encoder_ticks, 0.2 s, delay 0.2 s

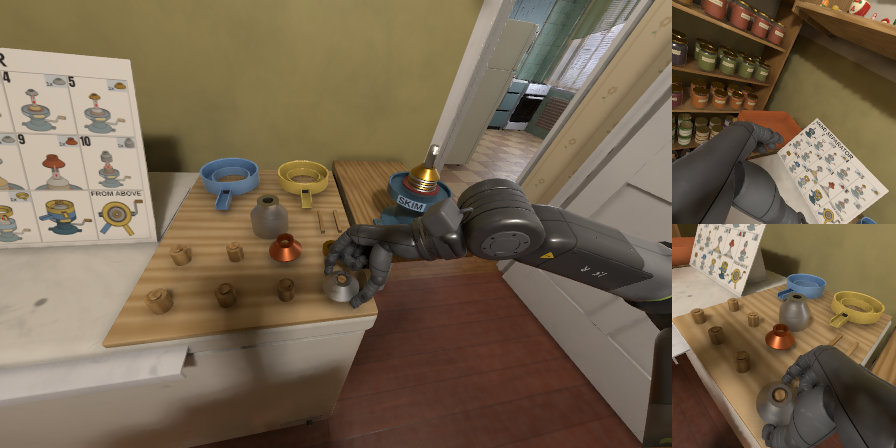R joints 111 74 -76 136 -87 55 -122, 418 -139 30, -15 49 -86, 95 30 1, 36, tips 15 11 124, 15 79 126, 6 44 69, -9 40 61, -21 40 56. L joints 68 129 30 109 114 -94 112, 257 344 423, 82 -35 -46, -40 -92 -1, 96, tips 15 12 123, 21 -106 124, 4 -106 125, -13 -107 122, -28 -104 102. Torso joints 106. Base. Head -20 24. Camera 230 -32 328, 70 -31 -64, -33 -94 10
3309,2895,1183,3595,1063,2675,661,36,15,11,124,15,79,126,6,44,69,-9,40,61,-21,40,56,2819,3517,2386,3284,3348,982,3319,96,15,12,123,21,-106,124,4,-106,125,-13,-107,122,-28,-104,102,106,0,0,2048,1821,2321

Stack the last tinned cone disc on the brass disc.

3338,2888,1210,3577,1106,2712,661,21,15,17,124,15,74,125,6,44,67,-10,41,60,-21,40,54,2819,3517,2386,3284,3348,982,3319,96,15,12,123,21,-106,124,4,-106,125,-13,-107,122,-28,-104,102,106,0,0,2048,1821,2321
